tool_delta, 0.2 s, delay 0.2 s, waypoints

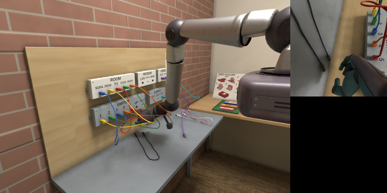R -25 395 927, -21 67 71, -96 0 -28, 14, tips 17 26 106, 17 67 108, 7 43 74, -10 40 66, -21 39 60. Base. Camera 1278, -1 24 97, 100 4 0

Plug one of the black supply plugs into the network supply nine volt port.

R504503503500500500501t500500500i500500500m500500500r500500500l501500498 B501500500
